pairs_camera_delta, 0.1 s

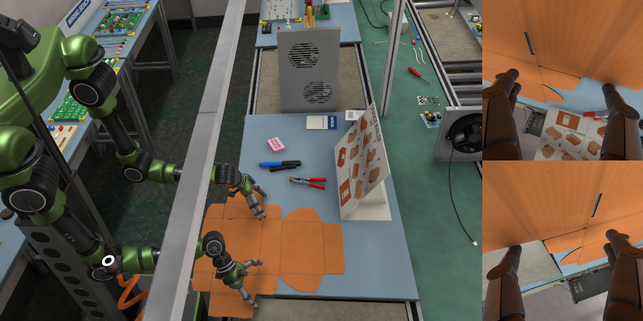R 52 429 1455, 65 44 63, 6 -85 53, 126, tips 0 -75 146, 12 73 147, -12 73 147. L 87 180 1703, 62 71 34, 12 -52 85, 126, tips 0 73 146, 12 -73 147, -12 -73 147. Base. Camera 1342, -11 -72 -69

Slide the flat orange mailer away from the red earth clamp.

R: position x=+0 y=-6 z=-5 rotation rx=+0.0 ry=+0.0 rz=+0.0 grip=-11 thumb thumb_x=+0 thumb_y=+10 thumb_z=+0 index index_x=+0 index_y=-10 index_z=+0 middle middle_x=+0 middle_y=-10 middle_z=+0 | L: position x=-2 y=-2 z=+0 rotation rx=-0.9 ry=-0.8 rz=+0.2 thumb thumb_x=+0 thumb_y=+4 thumb_z=-1 index index_x=+0 index_y=+0 index_z=+0 middle middle_x=+0 middle_y=+0 middle_z=+0 | base forward=+0 left=+0 turn_left=+0.0
